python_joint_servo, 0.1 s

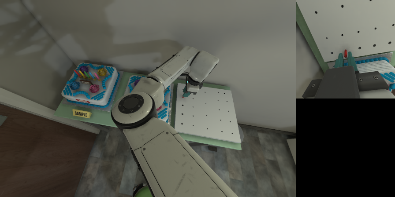R joints -52 67 95 82 -68 -83 58, 827 45 51, 0 0 -100, -100 1 0, 16. Torso joints 505. Base. Head 10 64. Camera 503 206 578, 43 8 -90, 17 -99 0
arm.servo_j([-0.904, 1.171, 1.653, 1.426, -1.188, -1.441, 1.013])
arm.gripper.move(0.016)
torso.move(0.505)
base.move(0.000, 0.000, 0.000)
head.move(0.173, 1.116)

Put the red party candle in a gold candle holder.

arm.servo_j([-0.900, 1.147, 1.663, 1.400, -1.167, -1.417, 1.025])
